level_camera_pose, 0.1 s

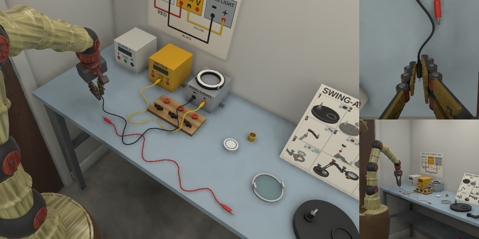R -251 774 821, -1 97 22, -72 15 -68, 10. Base. Camera 843, 7 74 67, 100 -9 0
R437694455499597522428515432010 B500500500

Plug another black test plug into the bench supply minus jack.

R439688459502594534421523443000
